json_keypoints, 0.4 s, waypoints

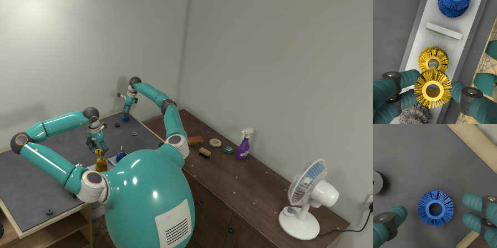R 676 -357 56, 17 17 -97, 73 -69 0, 57, tips 0 -38 145, 12 37 147, -12 37 146. L 311 50 182, 5 -18 -98, -96 -27 0, 29, tips 0 23 145, 12 -23 146, -12 -23 146. Base. Camera -915 769 1323, 57 -61 -56, -67 -73 11
{"right": {"points": [656.5, -377.9, 172.7, 648.3, -330.5, 56.2, 704.3, -383.7, 56.3], "thumb": [0.0, -37.7, 145.2], "index": [11.5, 36.6, 146.5], "middle": [-11.5, 36.8, 146.4]}, "left": {"points": [305.6, 70.7, 300.4, 287.8, 43.2, 182.4, 334.6, 56.1, 182.4], "thumb": [0.0, 22.7, 144.7], "index": [11.5, -22.9, 146.3], "middle": [-11.5, -22.9, 146.0]}, "base": [0.0, 0.0, 0.000]}

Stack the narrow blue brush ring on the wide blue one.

{"right": {"points": [654.4, -379.6, 146.8, 652.2, -337.6, 30.3, 696.6, -379.8, 30.4], "thumb": [0.0, -28.3, 144.8], "index": [11.5, 28.2, 146.0], "middle": [-11.5, 28.4, 146.0]}, "left": {"points": [309.6, 54.0, 278.2, 299.4, 28.7, 160.1, 332.2, 37.7, 160.3], "thumb": [0.0, 11.7, 141.1], "index": [11.5, -14.8, 144.0], "middle": [-11.5, -14.1, 143.5]}, "base": [0.0, 0.2, 0.000]}
